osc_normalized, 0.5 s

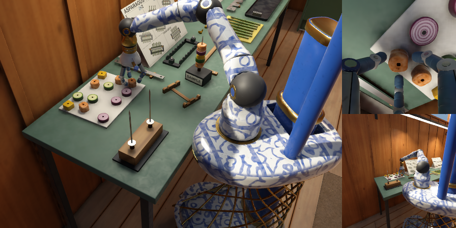R 361 -455 842, 0 0 -100, 91 -41 0, 50, tips 0 -33 146, 29 17 146, -28 16 146. Base. Camera 518 673 1676, -22 -70 -68, -96 27 3

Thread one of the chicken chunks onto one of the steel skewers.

[0.000, 0.000, -0.048, 0.005, 0.008, 0.001, 0.75, 0.000, 0.101, -0.026, -0.105, -0.062, -0.032, 0.100, -0.057, -0.035, 0.000, 0.000, 0.000]
